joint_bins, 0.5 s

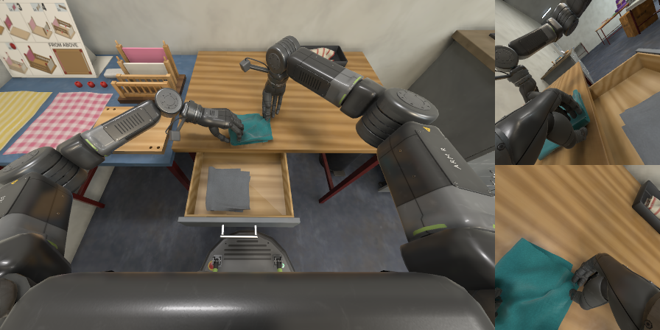R joints 86 16 -80 61 73 -84 45, 593 -73 823, -47 3 -88, 88 0 -47, 12, tips 15 33 124, 21 60 125, 4 61 125, -12 61 122, -27 63 109. L joints 66 41 -69 92 114 -51 -58, 486 53 823, 2 -36 -93, -3 93 -36, 27, tips 15 -26 124, 21 -68 125, 4 -68 125, -13 -66 122, -28 -69 109. Torso joints 219. Base. Head 0 54. Camera 120 1 1288, 49 0 -87, 0 -100 0

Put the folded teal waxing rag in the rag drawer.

128 128 128 128 128 128 128 41 128 128 128 128 128 128 128 128 128 128 128 128 128 128 128 128 128 128 128 128 128 128 38 128 124 128 128 133 128 128 133 128 128 135 128 128 134 128 128 128 128 128 128 128
